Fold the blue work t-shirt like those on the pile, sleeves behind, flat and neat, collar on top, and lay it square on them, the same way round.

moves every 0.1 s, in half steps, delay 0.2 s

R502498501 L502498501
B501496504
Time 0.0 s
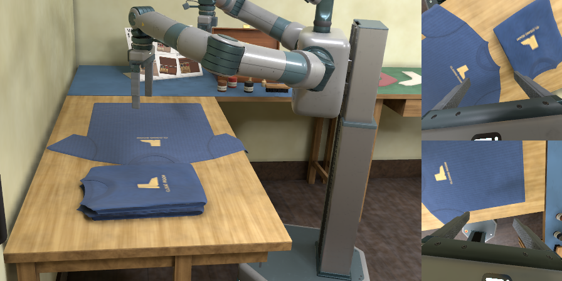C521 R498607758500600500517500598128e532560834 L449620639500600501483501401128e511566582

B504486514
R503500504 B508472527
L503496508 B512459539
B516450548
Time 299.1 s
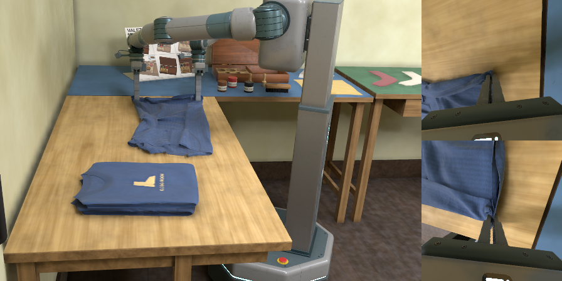C521 R493670812503597475487526596007e537590899 L422670802504597474486526596005e461579749

hold
hold
hold
hold
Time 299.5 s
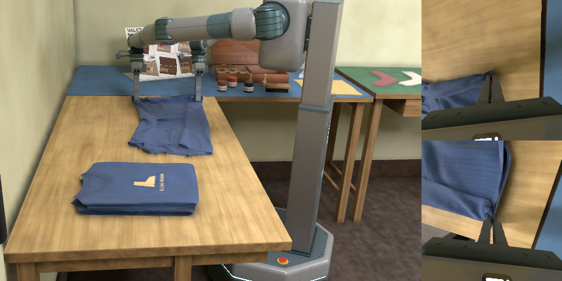C521 R493671812503597474486526596007e537590899 L422671802503597474486526596005e461579749

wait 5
R500500500500500500519 L503500499500500500522
R502502501 L502502501
hold
hold
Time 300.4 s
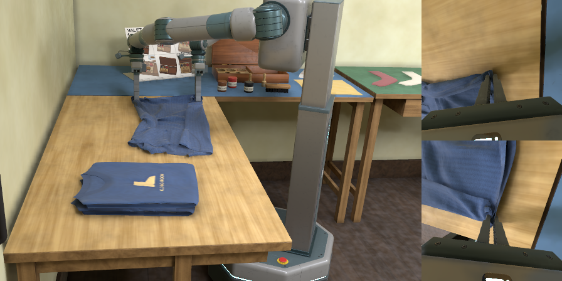C521 R493671812503597474487526596024e537590899 L422671802503597474486526596024e461579750

R501498498
hold
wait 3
R500488504498500499503 L503488504503500499503
R499476511497500501508 L501476507506500501508
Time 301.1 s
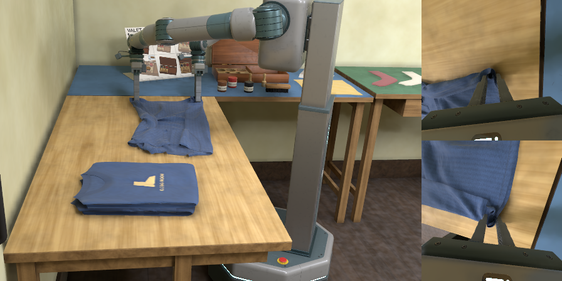C521 R493671813503597474487526596026e538590899 L421671803503597474486526596027e462580751

R497460521494500499500 L500458513510500502500
R497448525494498499504e519464525 L500444513514498502503
R494440528502492501500 L504434502516490503500e466448445
R491440524509482504500 L509428486518478504500
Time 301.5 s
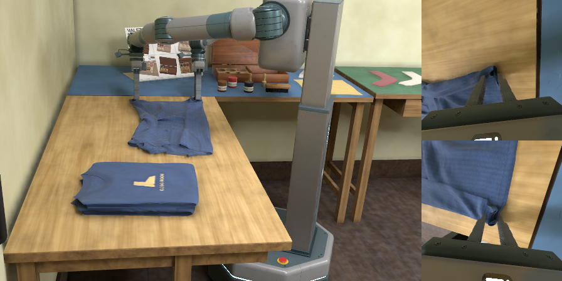C521 R493668814503596473487528595034e539589900 L421668804503597476486524596035e461578749

R482444520519476507500 L514428460517470506500
R475452515523472506504 L523432440517464506504
R469460510525472507500 L531440424515464505500
R464466505525472507500 L535448415514464502500
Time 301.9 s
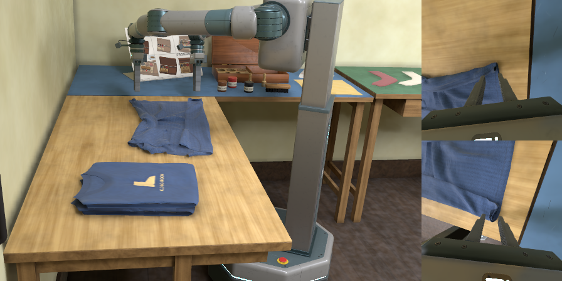C521 R491659819504597476479525595038e539581902 L422658804502599486477515596038e454569737

R463474505525472507500 L536458409514464502500
R460480501525470507500 L536468404514464504503e481474365
R457486498521466507500 L536478400510462502500e489478376
R454490494516462508503 L538488399508460502500e496482386
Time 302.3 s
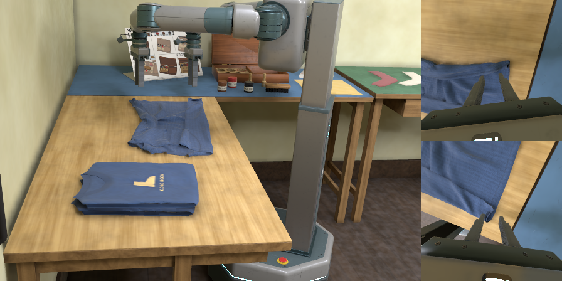C521 R485654821502599490464510593042e530576898 L427649791501600494458505591042e447562715

R452496493510460507500 L536494398504460500500
R451498492506458507500 L537498396503460499500
R451498492504458506500 L536498398501460498500
R449498492504458506500 L536498398498460499500
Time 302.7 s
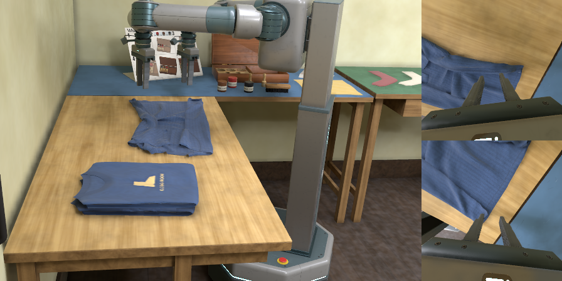C521 R478652820500600500446500584045e522573892 L432647775499600500439500580045e446558694

R448498489502458505500 L535498397498460499500
R446500488502458505503e472490474 L536500395498460499503
R445500490502458505500 L536500395498460499500
R446500488504458506500 L535500397500462500500
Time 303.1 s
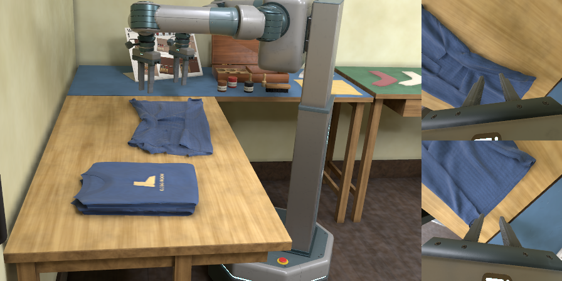C521 R470652819497600501427497569045e518572888 L438647759499600500423499564045e448557677

R444500487502458505500 L535500397500462500500
R444500487502460505500 L533498396501462498500
R442500486502460505500 L533498396499462497500e542500405
R441500486502460505500 L533500396498464499500e546498407
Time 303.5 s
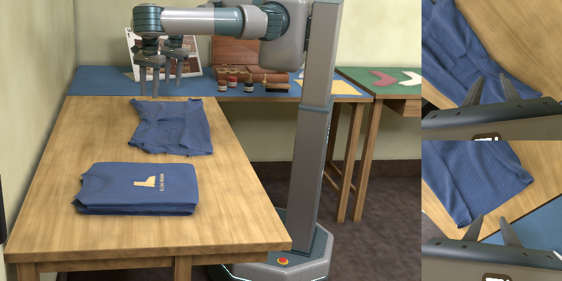C521 R461652817494600501413494550048e514571884 L443647742499600500411499546048e453557661

R441500484502460505500 L534500399498464499500e550500406
R441502484502462505500 L535500397498464499500e556502409
R440502481502462505500e471502462 L532500398500464500500e563506408
R439502480501462507500e470500460 L532500398500464500500e569504409
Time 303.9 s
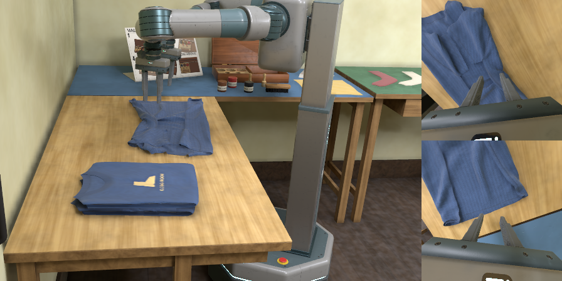C521 R451653814492600500405492529048e509570879 L448647725500600500404500526048e461557644

R439502478501462507500 L532500398500466500500
R441504479502464505503 L532502398498466499503
R445504481502468505500 L530502406498470499500
R449504481502472505500 L525500419498472499500
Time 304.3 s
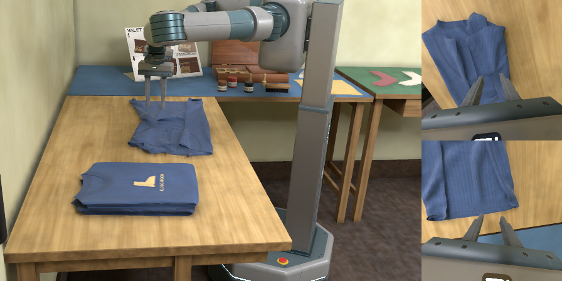C521 R441653811489599499401489508048e505570873 L453648709500600501400500506048e472558629

R460502486502478505500 L520500434498478499500
R470502488501482503500 L516498452500484500500
R483500494 L512498470
hold
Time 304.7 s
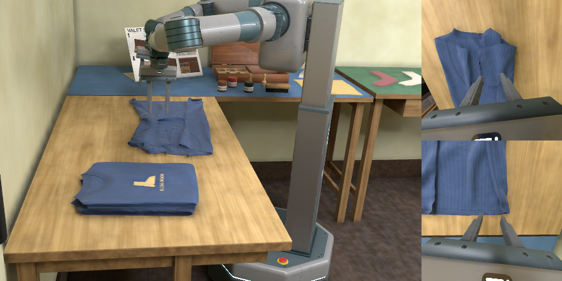C521 R432654808487599498401487491051e501571867 L457648695500600500400500490051e483559617

R498498499 L504498495498498499500
hold
hold
hold
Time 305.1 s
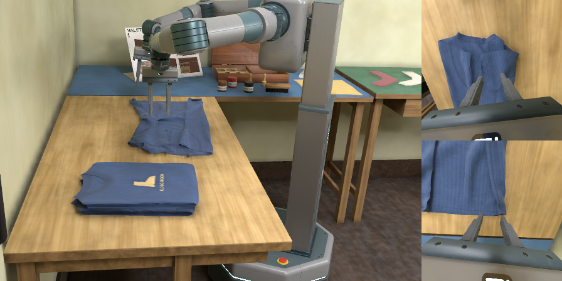C521 R430655807487599498402487486051e500571865 L458648691500600500401500487051e487560614

hold
hold
R505496504 L502498505
hold
hold
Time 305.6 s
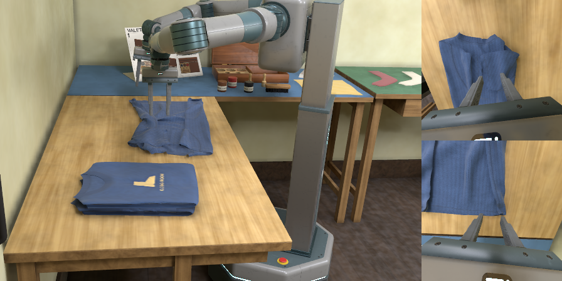C521 R429655807487599498402487486051e500571865 L459648691501600500401501486051e487560614

hold
hold
R499500497 L504500495
R496500494 L504504491500500500497
R492502489 L508510484
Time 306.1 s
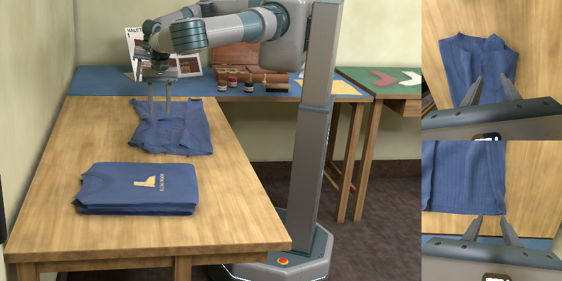C521 R430654807487599498402487486051e500571866 L458648691501600500401501486051e486560614

R487504485501500498500 L508516477
R482508481502500496500 L509522471
R480512477500500496500 L510528469499500502497
R480516477500500496500 L509532467
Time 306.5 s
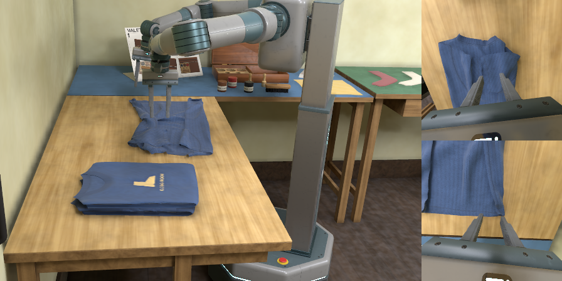C521 R428655805487599498402487486051e499572864 L459650689501600500401501486048e488560613

R481520478500500496497 L510536469
R484524482501500494500 L508540473
R486526482 L508542477500500500500
R489530486502500496500 L506544483
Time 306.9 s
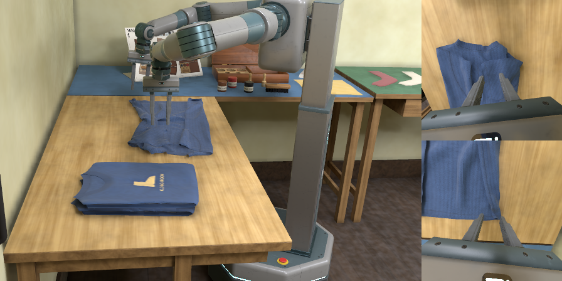C521 R424658802491600498401490486048e496574857 L460656683500600500401500486045e492562610

R492532489 L506546487500500500497
R494538493501500498500 L503548493
R498540495 L503548495
R500540496 L504544497
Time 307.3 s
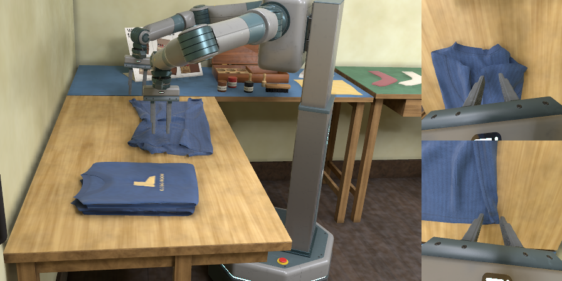C521 R422663799493600499401493486048e494577851 L461664680500600500401500486042e494564609

R499536497e498520481 L504538497e486506511
R501530498e499518484 L503530499
R503522499e496512485 L502522501
R502512501
